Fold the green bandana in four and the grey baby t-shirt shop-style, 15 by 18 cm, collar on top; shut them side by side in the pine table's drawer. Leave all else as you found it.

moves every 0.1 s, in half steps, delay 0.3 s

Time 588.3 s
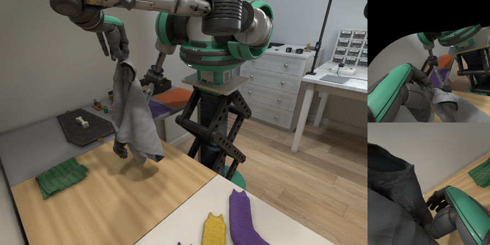C530 R449610395548517414413500451037t515521624i521573626m504573625r487574622l473576610e452595532 L455534395504595531491531405000t516456622i521443626m504446624r488449622l472447609e521509389

hold
hold
hold
hold
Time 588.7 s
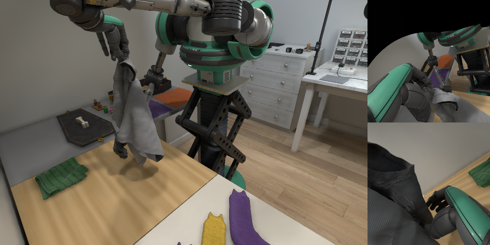C530 R449611395548517414413500451037t515521624i521573626m504573625r487574622l473576610e452595532 L455534395504595531491531405000t516456622i521443626m504446624r488449622l472447609e521509389

hold
hold
Rt500502500i500497500m500497500r500497500l500499500
Ri500498500m500499500r500493500l500494500
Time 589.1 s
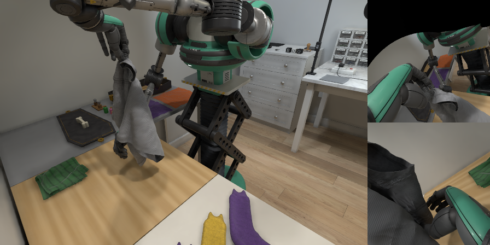C530 R449611395548517414413500451037t515521624i521573626m504573625r487574622l473576610e452595532 L455534395504595531491531405000t516456622i521443626m504446624r488449622l472447609e521509389

Rt500508498i500496499m500498499l500493500
Rt500503500i500497500m500497500r500498500l500498500
Rt500505499i500497499m500498500r500497500l500496500
Rt500498501i500499501r500501500l500501500
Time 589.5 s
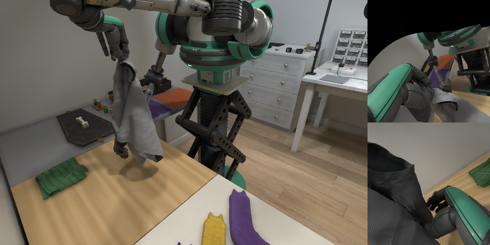C530 R449611395548517414413500451034t515523624i521571626m504571625r487569622l473573610e452595532 L455534395504595531491531405000t516456622i521443626m504446624r488449622l472447609e521509389

Rt500501500i500499500r500498500l500497500
Rt500506499i500496500m500498500r500497500l500496500
Rt500503500m500496500
Rt500502500m500496500
Rt500498501i501500500m499500500r500498500
